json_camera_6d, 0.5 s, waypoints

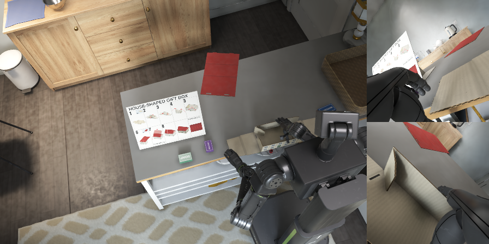R 578 63 1874, 12 53 84, -24 -81 54, 81, tips 13 -32 89, 22 121 81, 4 129 85, -15 124 80, -32 104 71. L 291 200 1903, -11 -2 99, 56 83 8, 56, tips 13 -5 105, 17 -74 105, 4 -74 105, -11 -74 102, -23 -75 91. Base. Camera 2518, -12 -50 -86
{"right": {"position": [0.578, 0.063, 1.874], "rotation": [-0.964, 0.266, -0.026, -0.238, -0.808, 0.539], "gripper": 0.081, "thumb": [0.013, -0.032, 0.089], "index": [0.022, 0.121, 0.081], "middle": [0.004, 0.129, 0.085], "ring": [-0.015, 0.124, 0.080], "little": [-0.032, 0.104, 0.071]}, "left": {"position": [0.291, 0.200, 1.903], "rotation": [0.825, -0.561, 0.076, 0.556, 0.828, 0.079], "gripper": 0.056, "thumb": [0.013, -0.005, 0.105], "index": [0.017, -0.074, 0.105], "middle": [0.004, -0.074, 0.105], "ring": [-0.011, -0.074, 0.102], "little": [-0.023, -0.075, 0.091]}, "base": [0.000, 0.000, 0.000]}

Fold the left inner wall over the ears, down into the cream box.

{"right": {"position": [0.577, 0.061, 1.873], "rotation": [-0.963, 0.267, -0.027, -0.240, -0.814, 0.529], "gripper": 0.081, "thumb": [0.012, -0.031, 0.090], "index": [0.023, 0.123, 0.078], "middle": [0.003, 0.129, 0.085], "ring": [-0.015, 0.123, 0.080], "little": [-0.032, 0.105, 0.071]}, "left": {"position": [0.290, 0.200, 1.903], "rotation": [0.830, -0.553, 0.066, 0.549, 0.833, 0.075], "gripper": 0.056, "thumb": [0.013, -0.005, 0.105], "index": [0.017, -0.073, 0.105], "middle": [0.004, -0.074, 0.105], "ring": [-0.011, -0.074, 0.102], "little": [-0.023, -0.075, 0.091]}, "base": [0.000, 0.000, 0.000]}
